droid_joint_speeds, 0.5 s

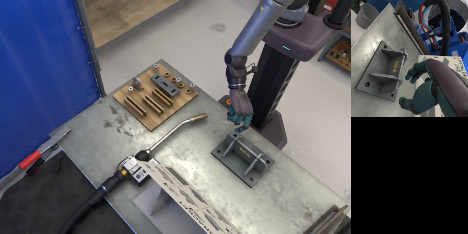R joints -18 45 -18 120 -65 -47 -3, 485 125 144, 36 -2 -93, 22 97 6, 39, tips 16 19 124, 23 73 125, 6 73 125, -10 40 66, -22 39 59. Torso joints 805. Base. Camera 1091 375 1072, -42 -37 -83, -70 71 3

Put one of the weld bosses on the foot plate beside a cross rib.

[0.07, -0.03, -0.18, 0.31, 0.58, -0.05, -0.12, 0.59, 0.000, 0.000, 0.000, 0.000, 0.000, 0.000, 0.000, 0.000, 0.000, 0.000, 0.000, 0.000, 0.000, 0.000, 0.000, 0.001, 0.000, 0.000, 0.000]
